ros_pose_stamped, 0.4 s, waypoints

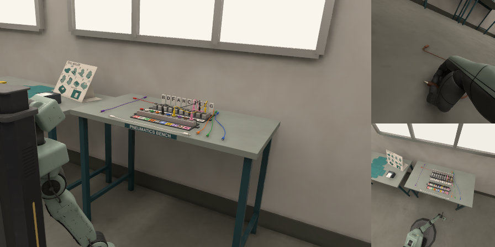R 408 -441 -4, 20 -14 -97, -56 -83 0, 0, tips 22 41 127, 25 66 130, 8 52 87, -13 48 77. Base. Camera -741 -833 1400, 90 31 -31, 34 -94 7
pose: {position: {x: 0.4085, y: -0.4412, z: -0.0038}, orientation: {x: 0.949, y: -0.291, z: 0.116, w: 0.036}}
gripper: {position: 0.0000}
thumb: {thumb_x: 0.0222, thumb_y: 0.0415, thumb_z: 0.1272}
index: {index_x: 0.0254, index_y: 0.0664, index_z: 0.1297}
middle: {middle_x: 0.0079, middle_y: 0.0524, middle_z: 0.0867}
ring: {ring_x: -0.0134, ring_y: 0.0484, ring_z: 0.0769}
base: {forward: 0.0000, left: 0.0000, turn_left: 0.000}

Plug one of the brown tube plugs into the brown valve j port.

pose: {position: {x: 0.4083, y: -0.4411, z: 0.0099}, orientation: {x: 0.949, y: -0.291, z: 0.116, w: 0.037}}
thumb: {thumb_x: 0.0237, thumb_y: 0.0489, thumb_z: 0.1254}
index: {index_x: 0.0265, index_y: 0.0591, index_z: 0.1269}
middle: {middle_x: 0.0079, middle_y: 0.0524, middle_z: 0.0816}
ring: {ring_x: -0.0134, ring_y: 0.0484, ring_z: 0.0729}
base: {forward: 0.0001, left: 0.0000, turn_left: 0.000}
